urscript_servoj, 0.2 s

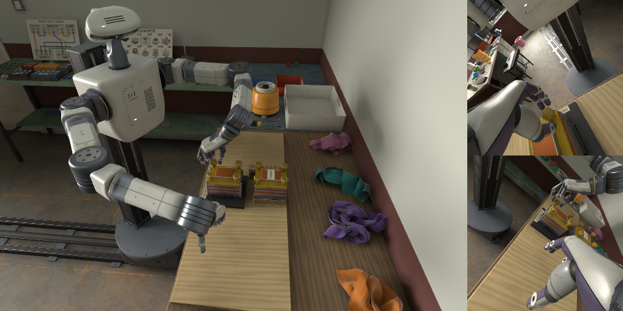R joints 91 34 -91 39 127 -101 -105, 628 -298 142, 0 1 -100, -41 91 1, 96, tips 15 -10 123, 24 103 125, 6 105 125, -10 40 66, -21 39 60. L joints 93 16 -94 81 129 -86 -91, 463 -14 134, 2 -1 -100, 89 46 1, 31, tips 16 -23 124, 24 -70 125, 6 -69 125, -10 -42 57, -22 -41 52. Torso joints 613. Base. Camera 963 -698 807, -41 68 -61, 86 50 -2
servoj([1.5841, 0.5907, -1.5935, 0.6817, 2.2153, -1.7649, -1.8368]) # right
rq_move(0) # right
set_thumb([0.015, -0.010, 0.123]) # right
set_index([0.024, 0.103, 0.125]) # right
set_middle([0.006, 0.105, 0.125]) # right
set_ring([-0.010, 0.040, 0.066]) # right
set_little([-0.021, 0.039, 0.060]) # right
servoj([1.6162, 0.2846, -1.6461, 1.4079, 2.2567, -1.4976, -1.5859]) # left
rq_move(172) # left
set_thumb([0.016, -0.023, 0.124]) # left
set_index([0.024, -0.070, 0.125]) # left
set_middle([0.006, -0.069, 0.125]) # left
set_ring([-0.010, -0.042, 0.057]) # left
set_little([-0.022, -0.041, 0.052]) # left
set_torso([0.613])
set_base([0.000, 0.000, 0.0000])

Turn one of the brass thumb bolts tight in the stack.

servoj([1.5842, 0.5909, -1.5936, 0.6807, 2.2152, -1.7657, -1.8376]) # right
set_index([0.024, 0.104, 0.125]) # right
set_middle([0.006, 0.104, 0.125]) # right
servoj([1.6521, 0.4411, -1.6885, 1.6154, 2.2062, -1.1500, -1.1494]) # left
rq_move(163) # left
set_thumb([0.015, -0.022, 0.124]) # left
set_index([0.024, -0.072, 0.125]) # left
set_middle([0.006, -0.072, 0.125]) # left
set_ring([-0.010, -0.041, 0.063]) # left
set_little([-0.021, -0.040, 0.055]) # left
set_base([0.000, 0.000, 0.0006])
